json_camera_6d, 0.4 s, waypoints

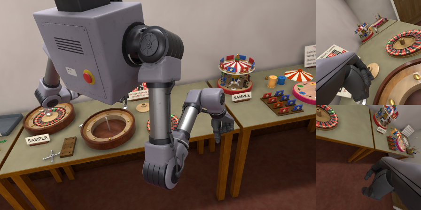R 260 142 891, 8 97 22, 55 -22 80, 10, tips 15 29 124, 22 64 126, 5 44 74, -11 40 66, -27 38 59. L -216 -15 1398, 23 75 62, -87 45 -22, 0, tips 21 -44 80, 20 -47 125, 5 -43 74, -11 -40 67, -27 -38 59. Base. Camera 879, -10 -82 -57
{"right": {"position": [0.260, 0.142, 0.891], "rotation": [-0.829, -0.059, 0.556, 0.554, -0.225, 0.802], "gripper": 0.010, "thumb": [0.015, 0.029, 0.124], "index": [0.022, 0.064, 0.126], "middle": [0.005, 0.044, 0.074], "ring": [-0.011, 0.040, 0.066], "little": [-0.027, 0.038, 0.059]}, "left": {"position": [-0.216, -0.015, 1.398], "rotation": [0.444, 0.489, -0.751, -0.866, 0.450, -0.218], "gripper": 0.000, "thumb": [0.021, -0.044, 0.080], "index": [0.020, -0.047, 0.125], "middle": [0.005, -0.043, 0.074], "ring": [-0.011, -0.040, 0.067], "little": [-0.027, -0.038, 0.059]}, "base": [0.000, 0.000, 0.000]}

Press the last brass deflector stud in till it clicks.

{"right": {"position": [0.260, 0.142, 0.891], "rotation": [-0.829, -0.059, 0.556, 0.554, -0.225, 0.802], "gripper": 0.010, "thumb": [0.015, 0.029, 0.124], "index": [0.022, 0.064, 0.126], "middle": [0.005, 0.044, 0.074], "ring": [-0.011, 0.040, 0.066], "little": [-0.027, 0.038, 0.059]}, "left": {"position": [-0.235, 0.004, 1.386], "rotation": [0.373, 0.504, -0.779, -0.896, 0.414, -0.160], "gripper": 0.000, "thumb": [0.021, -0.044, 0.080], "index": [0.021, -0.047, 0.125], "middle": [0.005, -0.043, 0.074], "ring": [-0.011, -0.040, 0.067], "little": [-0.027, -0.038, 0.059]}, "base": [0.000, 0.000, 0.000]}
